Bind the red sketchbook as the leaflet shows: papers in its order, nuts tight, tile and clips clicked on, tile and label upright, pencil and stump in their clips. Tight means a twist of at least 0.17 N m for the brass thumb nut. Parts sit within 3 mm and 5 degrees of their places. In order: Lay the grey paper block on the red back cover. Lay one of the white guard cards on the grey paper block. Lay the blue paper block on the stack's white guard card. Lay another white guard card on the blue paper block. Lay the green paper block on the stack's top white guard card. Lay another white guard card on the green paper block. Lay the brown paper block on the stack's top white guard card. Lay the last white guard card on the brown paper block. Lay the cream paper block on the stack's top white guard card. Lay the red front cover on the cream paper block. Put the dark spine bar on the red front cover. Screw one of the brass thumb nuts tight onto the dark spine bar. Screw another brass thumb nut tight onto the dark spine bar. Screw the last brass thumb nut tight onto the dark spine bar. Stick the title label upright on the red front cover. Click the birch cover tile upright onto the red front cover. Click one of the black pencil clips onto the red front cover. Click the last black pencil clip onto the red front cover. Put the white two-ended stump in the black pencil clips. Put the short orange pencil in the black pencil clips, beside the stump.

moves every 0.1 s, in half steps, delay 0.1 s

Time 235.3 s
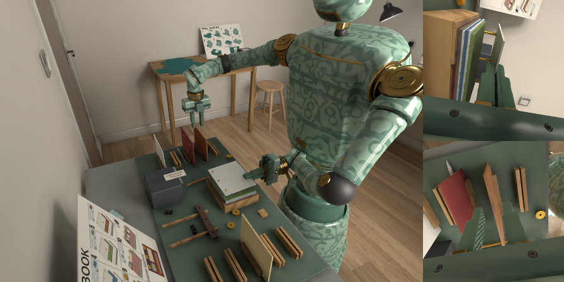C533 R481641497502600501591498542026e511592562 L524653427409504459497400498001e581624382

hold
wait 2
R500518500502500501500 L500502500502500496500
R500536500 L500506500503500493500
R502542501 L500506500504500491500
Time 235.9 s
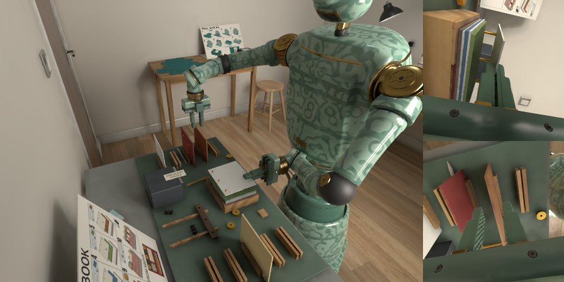C533 R480642497501600502591498542026e511592562 L524653427409505459496400498001e581624382

R502538501500500500492 L500506500504500491500
R503522499 L500506500504500491500
R500506500500500500476 L500506500503500493513
R500500500 L500502500503500495500
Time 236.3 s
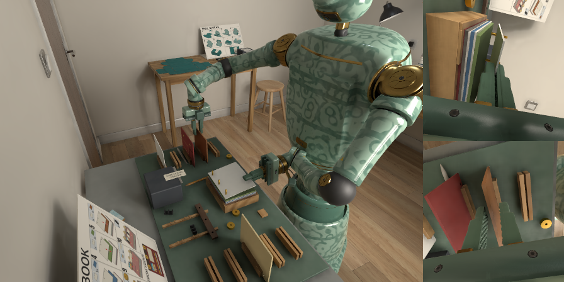C533 R481650497501600502591498542005e512596561 L524655427410513460488401494001e580623381

hold
hold
R502498501 L504500500
R502484501 L518498500
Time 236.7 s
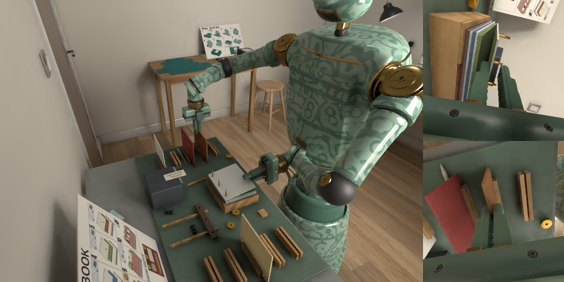C533 R481650497501600502591498542003e512596561 L524655427410515460486401493014e580623381

R503468499 L532494498
R506450492 L545494486
R511436481499500502500 L552492472
R522424468493500514500 L547484454
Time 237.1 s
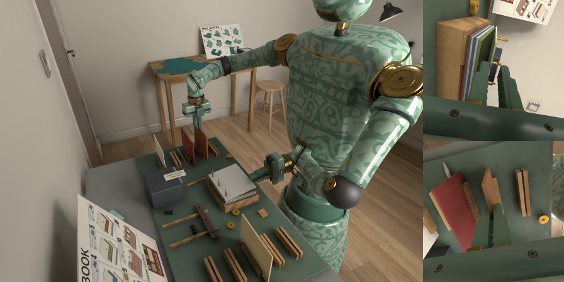C533 R481642496501600502591498542003e510591561 L531654425410515460486401493014e587625376

R532416458487500527500 L533476441501498498526e540482440
R539410448483498536500 L499468437508498484500
R538410440481498540500 L465462439514498467500
R530434428479500543500 L449458440519500456500
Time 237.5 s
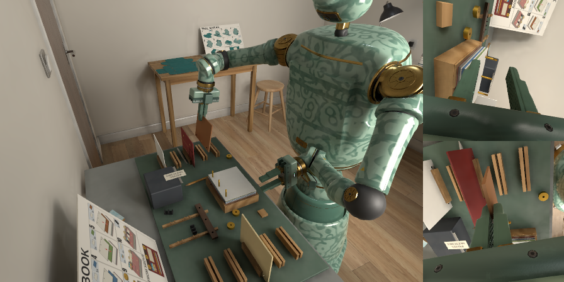C533 R488624486478597492588523542003e507585560 L534649412412525460478403489040e590615362

R521466415478500545500e478524440 L451458445523500453540e479390434
R514502402477500547500 L460460454524502451540e483390443
R507530399477498547500 L470462465525502452540e493398454
R510546402477498547500 L481464480527502453500
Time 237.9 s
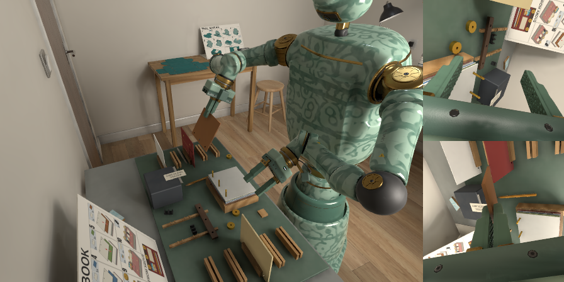C533 R491618469451585479577553536003e504590550 L525642402424555466450417477080e587598352

R520554412477500547500 L493468492529502454500
R538560427478500549500e535582446 L504472506531504455500
R551562445478500549500e540570455 L510474516530504457500
R565568458479498548500e544568459 L512474517530504457500
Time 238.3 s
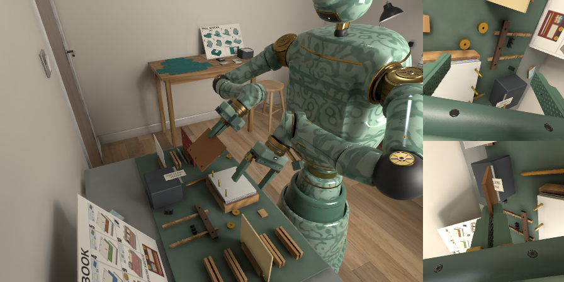C533 R497631449423553466548584524003e511613532 L523634400451586485422449462110e587579346

R573570469480498546500e550566460 L512476517530504457500
R575566474481500544500e554562457 L512476517529504458500
R571558477483500540500 L512476517527504462500
R557544483487498531500 L509480513521504470500
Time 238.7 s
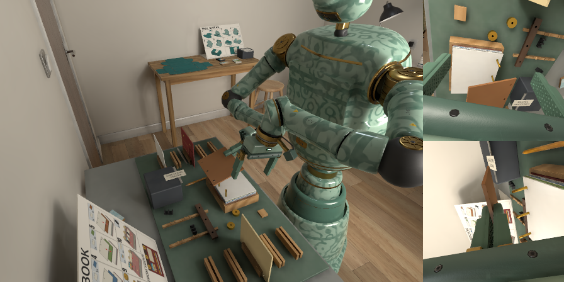C533 R512644442410519460516598509003e523627523 L526628404480598507411484458110e585573347

R538528490490498520500 L506486510514502480500
R520514496496498509500 L504494506507500490500
hold
hold
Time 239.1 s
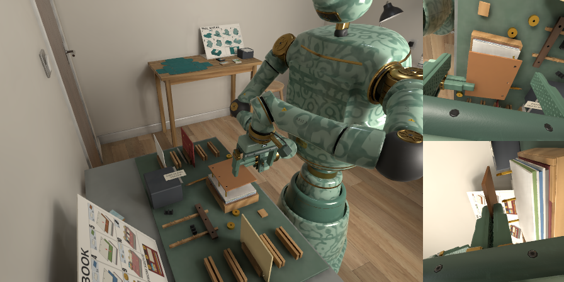C533 R519649440409504458503600503003e527630520 L527626406492598516409499458110e584571347

L503500499500500500500
hold
hold
R500506500499502502500 L500500500
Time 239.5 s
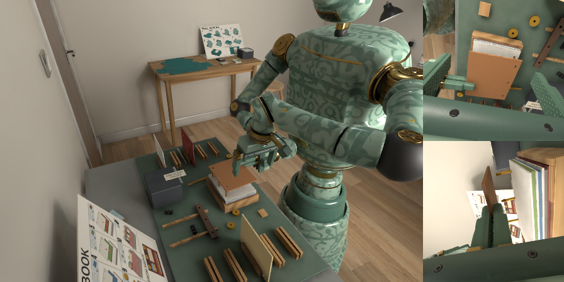C533 R519649440410504458503600503003e527630520 L527626406492598516409499458110e584572347

R497512501
R498512499
R500508500
R500504500
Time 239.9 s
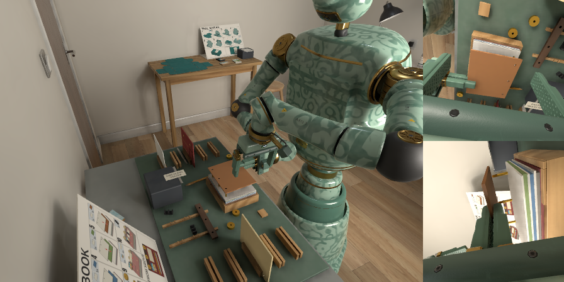C533 R519652439409503458502600503003e528631520 L527626406492598516409499458110e584572347

R499504502
R500504500
R503504499
R502506501
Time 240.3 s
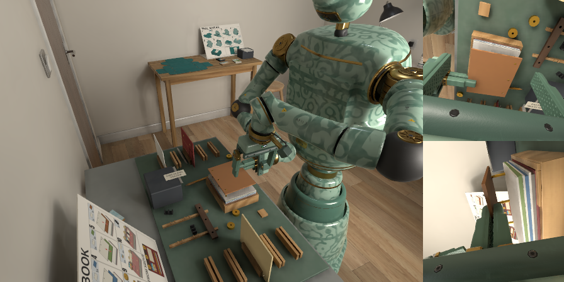C533 R519653439409503458502600503003e529631520 L527626406492598516409499458110e584572347

R502508501
hold
R500500500
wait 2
R500500500502500496500
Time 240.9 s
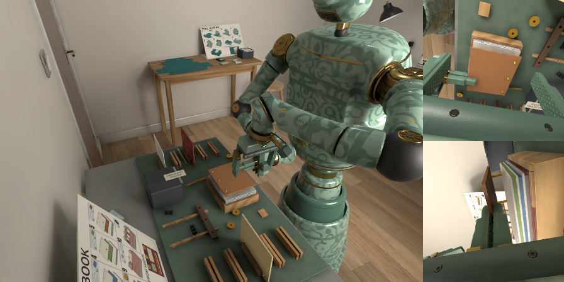C533 R519654439409503458502600503003e529631520 L527626406492598516409499458110e584572347

R500504500503500493500
R500504500504500491500
R500504500504500491500
R500504500503500490500
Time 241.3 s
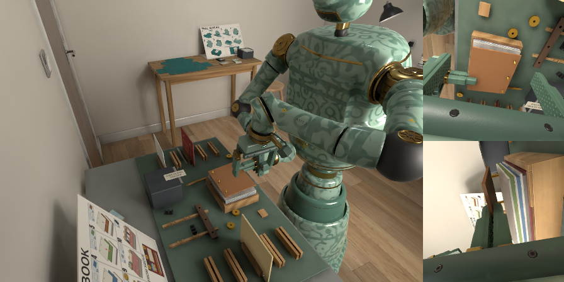C533 R519655439409509458507600505003e529631520 L527626406492598516409499458110e584572347

R500504500503500493511
R500502500502500496500
hold
hold
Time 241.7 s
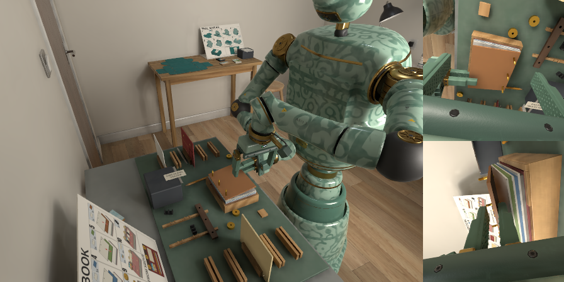C533 R519656439410514459512599508014e528631520 L527626406492598516409499458110e584572347

R503500504
R511498514e501500507
R520496527e503502517
R519494543
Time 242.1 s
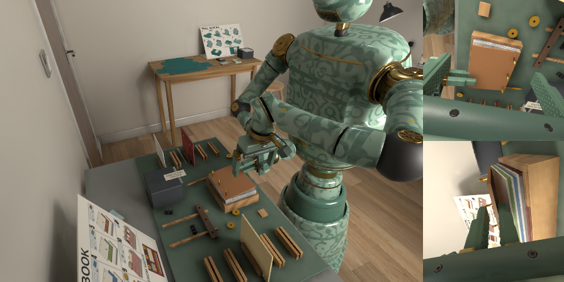C533 R520656441410514459512599507014e528631522 L527626406492598516409499458110e584572347

R512492557
R495484564
R476474564501502498512
R448466544507502486500e454454549
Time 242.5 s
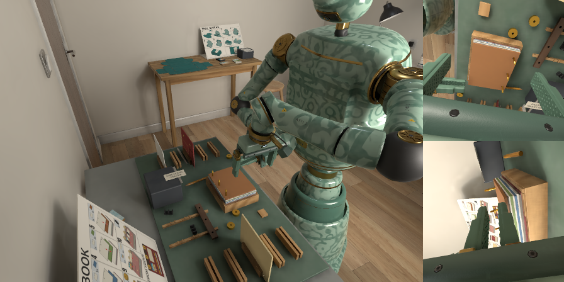C533 R522654452410515459513599507014e528630531 L527626406492598516409499458110e584572347

R428462521514500471500
R417456511518500462500
R414454512518500458500
R414458516518500458500e444402537
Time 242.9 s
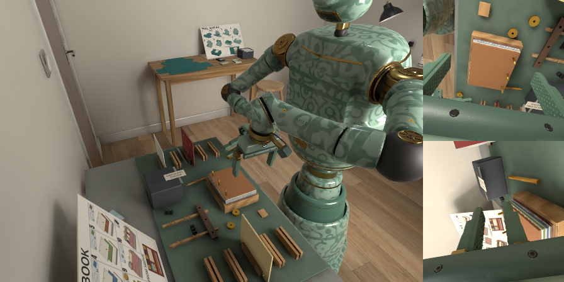C533 R507646458415535462531593517026e517617541 L527626406492598516409499458110e584572347

R413462520521498457500
R413468524521500457500
R415474530519500456500
R411482537519500456500
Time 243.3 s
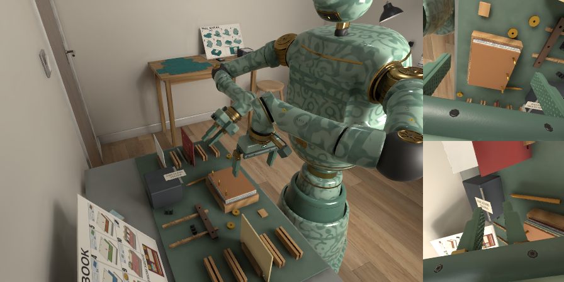C533 R488639463431566470559575529026e506596549 L527626406492598516409499458110e584572347

R411486541519500456500
R411488541519500456500
R413492542519500456500
R409500536521500457500
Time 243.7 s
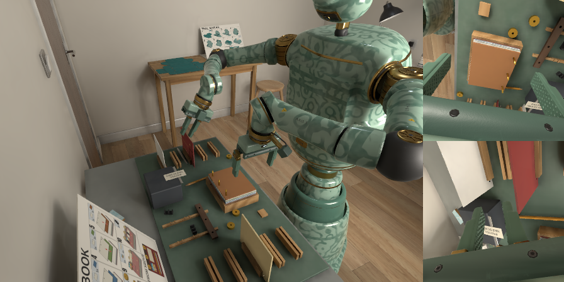C533 R468636472457588482580547538026e504583553 L527626406492598516409499458110e584572347

R409508527520500459500
R417516515518500462500
R429520508515500469500
R445520504511500477500
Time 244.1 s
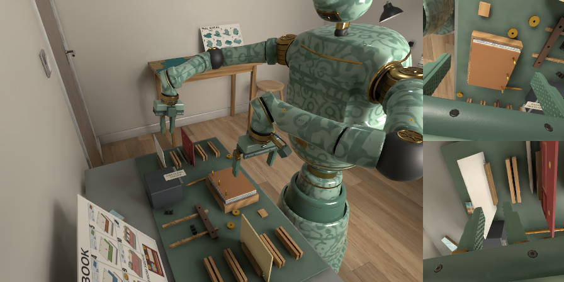C533 R447638478490599496590511542026e498579533 L527626406492598516409499458110e584571347

R461516503510500485500
R481510502508500493500
R495506502
hold
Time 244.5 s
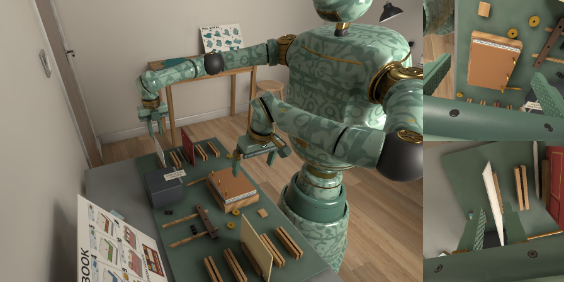C533 R440640478501600501591499542026e497579521 L527626406492598516409499458110e584571347

hold
R500518500
R500536500500500500500
R499542502
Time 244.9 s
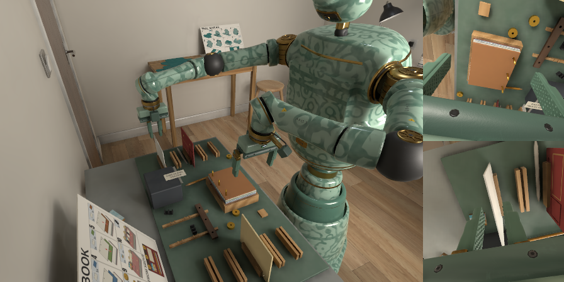C533 R439642478501600502591499542026e497580520 L527626406492598516409499458110e584572347

R499536502500500500492
R499520502
hold
hold
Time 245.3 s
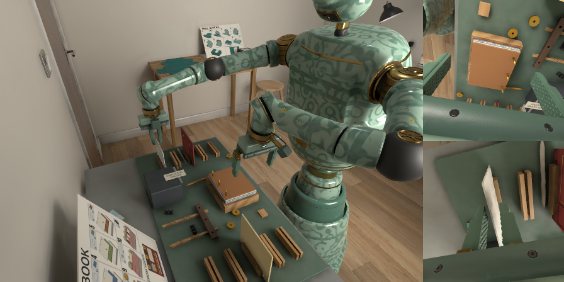C533 R439649478501600502591498542018e498583518 L527626406492598516409499458110e584572347

R502500501500500500482
hold
R500498500
R500484500
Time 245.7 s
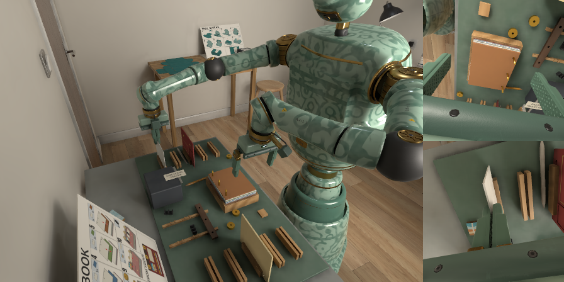C533 R439649479501600502591498542001e498583518 L527626406492598516409499458110e584572347

R501466498
R504448491
R510438485498500504500
R521438494494500513500
